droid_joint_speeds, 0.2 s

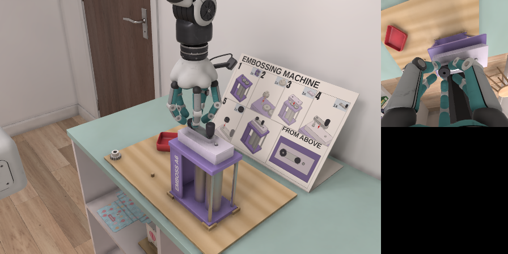R joints 1 34 107 0 39 161, 574 -8 255, 0 0 -100, -95 -31 0, 36, tips 0 -26 147, 25 -8 146, 15 21 147, -15 21 146, -25 -8 146. Torso joints 858. Base. Camera 74 -512 653, 60 61 -52, 72 -69 1

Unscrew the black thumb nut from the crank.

[0.00, 0.08, -0.02, 0.00, -0.05, 0.27, 0.77, 0.000, 0.000, 0.000, 0.000, 0.000, 0.000, 0.000, 0.000, 0.000, 0.000, 0.000, 0.000, 0.000, 0.000, 0.000, 0.000, 0.000, 0.000, 0.00]
